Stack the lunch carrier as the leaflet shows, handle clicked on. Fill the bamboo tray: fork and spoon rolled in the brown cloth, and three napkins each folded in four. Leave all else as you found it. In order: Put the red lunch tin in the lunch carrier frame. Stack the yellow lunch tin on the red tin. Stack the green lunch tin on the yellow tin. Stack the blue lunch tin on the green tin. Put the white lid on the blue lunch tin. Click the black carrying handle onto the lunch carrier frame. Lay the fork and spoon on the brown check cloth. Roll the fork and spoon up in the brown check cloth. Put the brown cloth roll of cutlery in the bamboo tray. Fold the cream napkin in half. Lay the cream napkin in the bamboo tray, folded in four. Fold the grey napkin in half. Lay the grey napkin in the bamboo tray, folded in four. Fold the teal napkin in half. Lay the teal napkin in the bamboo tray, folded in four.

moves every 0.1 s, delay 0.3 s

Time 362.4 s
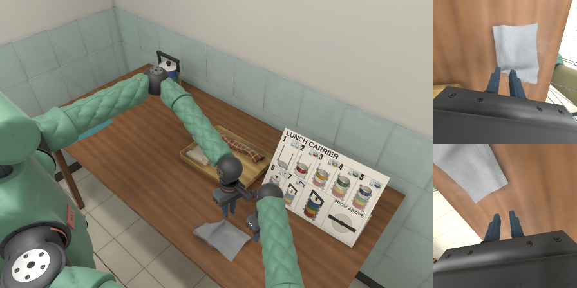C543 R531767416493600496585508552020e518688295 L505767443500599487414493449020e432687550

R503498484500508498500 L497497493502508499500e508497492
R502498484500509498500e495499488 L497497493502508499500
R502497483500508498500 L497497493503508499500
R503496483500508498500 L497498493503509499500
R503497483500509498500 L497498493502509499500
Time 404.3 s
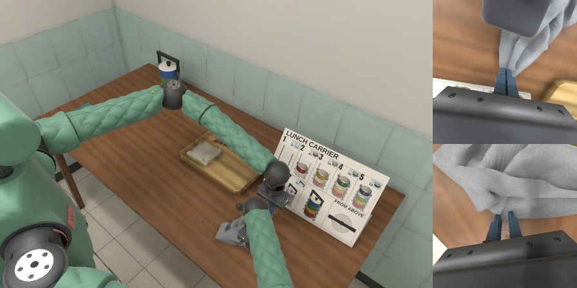C543 R526789424499600501571500570016e521698303 L546773450500600500426500567002e450689529

R498502500500500500497
R498501500
hold
R498502499
R498502499500500500497
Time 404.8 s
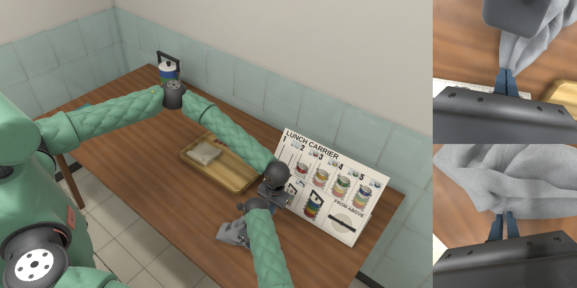C543 R526789424499600500571501570010e521698303 L546773450500600500426500567002e450689529

R498501500500500501506
R498501500
R498502500
R498502500500500500497
hold
R498501500
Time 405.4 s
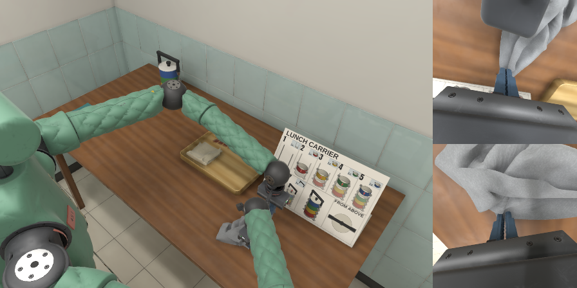C543 R526789424498600501571501570006e521698303 L546773450500600500426500567002e450689529

R498501500499500500505
R498502500499500500497
hold
R498501500
hold
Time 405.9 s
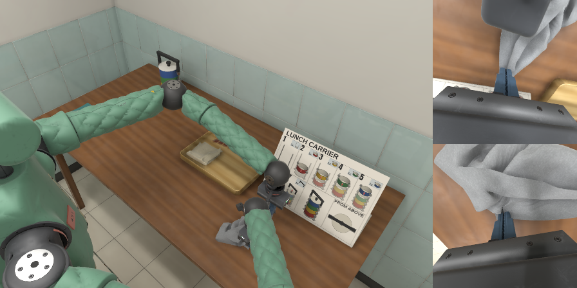C543 R526789424498600500571501571002e521698303 L546773450500600500426500567002e450689529

hold
R498502500
R498502500500500500506
hold
hold
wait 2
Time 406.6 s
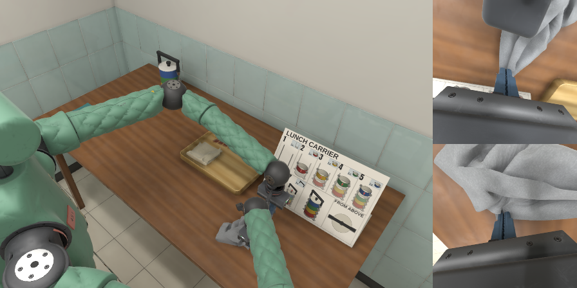C543 R526789424499600500571501571002e521698303 L546773450500600500426500567002e450689529

R497497499 L499495500
R496492497 L499491499
R496486496 L499487498
R496480495 L499484498
R495474494500499499500 L500480497e505495494
R494471493 L501477496
R494471492 L502477495
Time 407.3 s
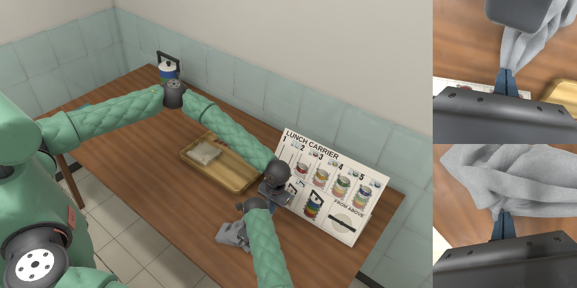C543 R525786423498600500571501571002e520696300 L546770449500600500426500567002e450687529

R495472491 L502478495
R497472491500499500500 L503478495e506494490
R496471491e496488493 L503477494e506491489
R497470490499499500500 L503477494
R497470489499499500500 L503476494
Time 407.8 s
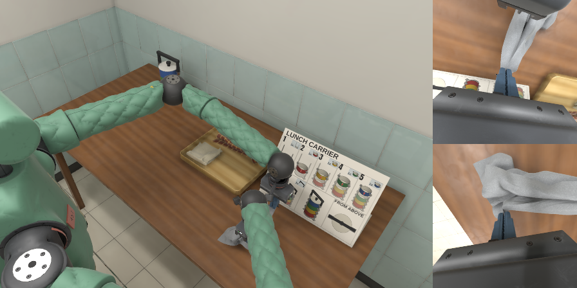C543 R523772419499600500570500571002e518691295 L547759447500600500426500567002e451682527

R497472489500499500500 L503478494
R498471489500499500500 L504478494
R498471490 L505478494
R497472489500499500500e496490492 L505478493e507494486
R499472489 L505479492e508495485
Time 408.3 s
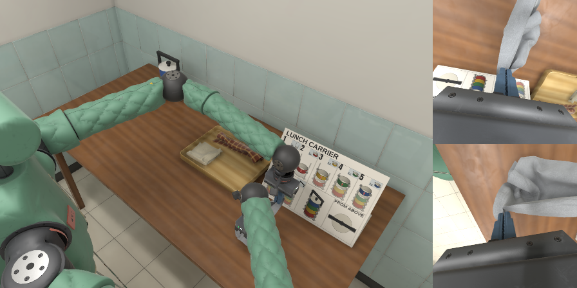C543 R522757413499600500569500573002e515684288 L550748444500600500426500567002e453676524

R500471488 L505479492e509496484
R501472487499499500500 L506480492e509496483
R502473487 L507480491e509496482
R504473487 L507480490
R506474487500500500490 L507480490
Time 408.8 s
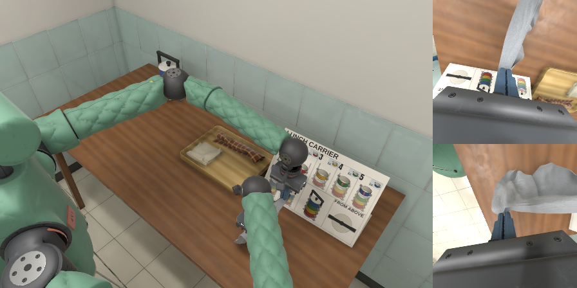C543 R522742407500600501568500573002e512678281 L553737439499600500426499567002e455671520

R504480491 L505485493
R501490496
hold
hold
hold
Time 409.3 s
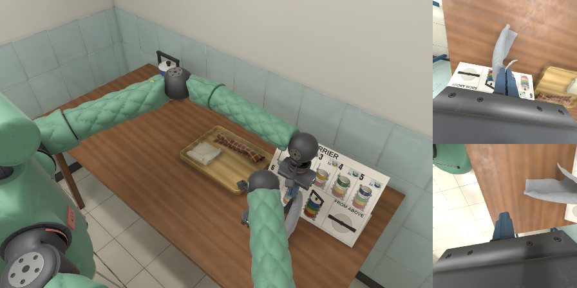C543 R525729399500600500567500574000e508674275 L557727434500600500426499567002e458666513

hold
hold
hold
hold
hold
